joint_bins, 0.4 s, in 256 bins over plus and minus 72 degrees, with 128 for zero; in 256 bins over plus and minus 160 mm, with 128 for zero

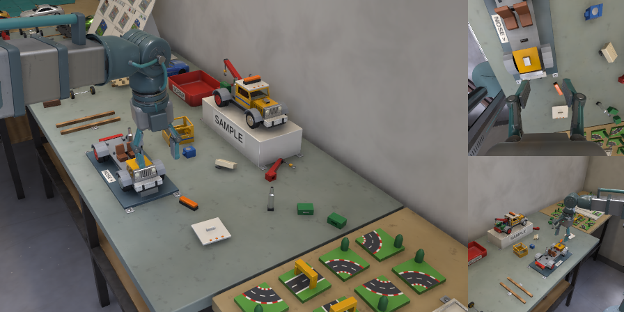R joints 57 82 54 52 3 -78 -66, 377 -479 96, 8 -4 -100, 16 -99 6, 60. Torso joints 708. Base. Camera -474 -401 620, 82 -23 -53, -26 -96 1

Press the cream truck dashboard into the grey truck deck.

134 123 143 143 141 160 167 158 128 128 128 128
